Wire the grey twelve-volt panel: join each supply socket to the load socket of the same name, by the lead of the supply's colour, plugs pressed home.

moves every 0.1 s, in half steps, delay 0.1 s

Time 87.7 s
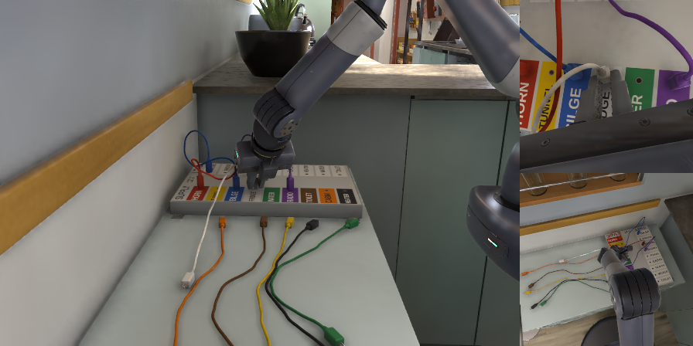C516 R495584512481578560595500530013e557471472

R500498500500500500510
R500498500500500500505
hold
R502500500
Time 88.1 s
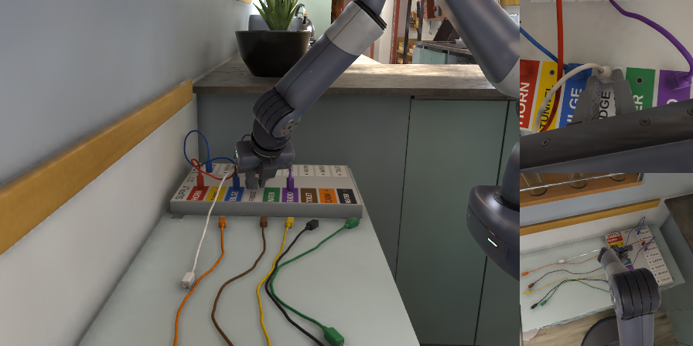C516 R495584512481578560595500530018e557471472

R502498498
R505494493
R506486485
R509478475
R511472463496502501500
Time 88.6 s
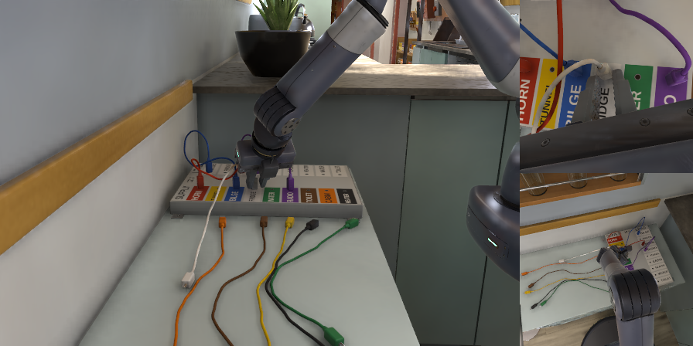C516 R495582510481578560595500530018e558470471

R512468453492502503500
R507470444481502506505
R502478440467502508500
R494488437459504509500
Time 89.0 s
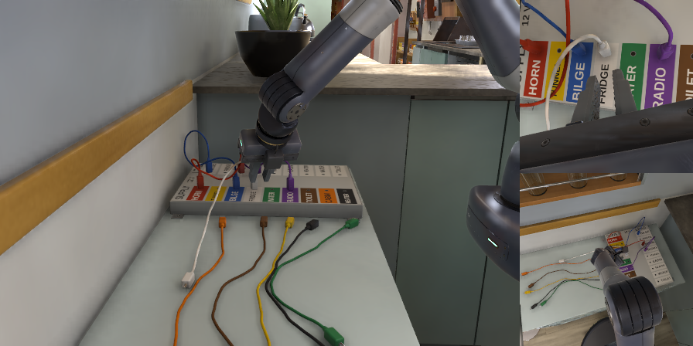C516 R497576500480582554596504529021e564464467

R486494436454506510500
R482500435455506508500
R480504437453506508500
R480508439453506506500
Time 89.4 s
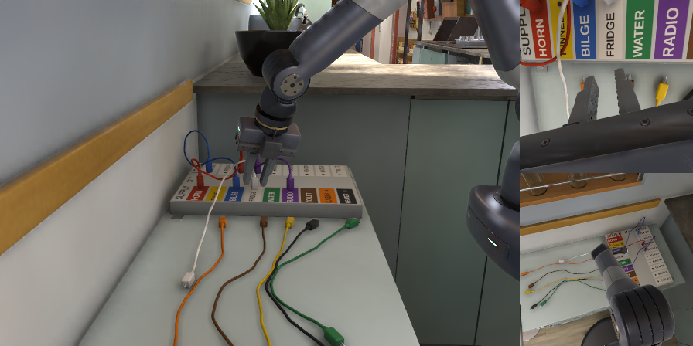C516 R495575486475593527596519521023e568460467

R478508439453506504500
R478510437453506504500
R478508439453506502500
R476510438452506500500
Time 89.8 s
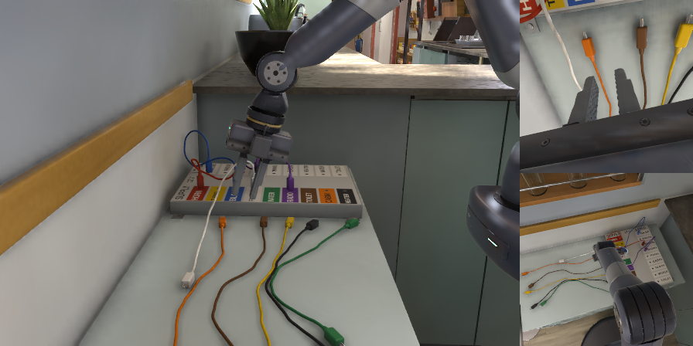C516 R490576472472596495596528509023e567461470

R476510438452506498500
R475510440452504498500
R475510440454504496500
R477510441454504494500
